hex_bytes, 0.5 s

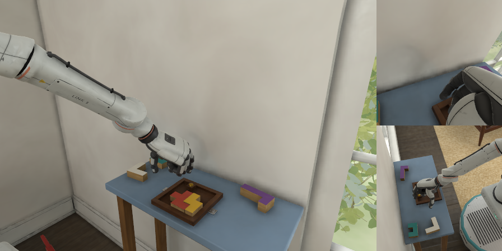R -62 418 756, -9 93 35, 99 7 8, 67, tips 21 6 176, 21 127 178, 9 62 105, -14 57 94, -30 56 84. Camera 485, 0 32 95, 100 1 0

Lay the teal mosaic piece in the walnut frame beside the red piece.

AEE6E090763A7F4B7681C800800800800800800800800800800800800800800800
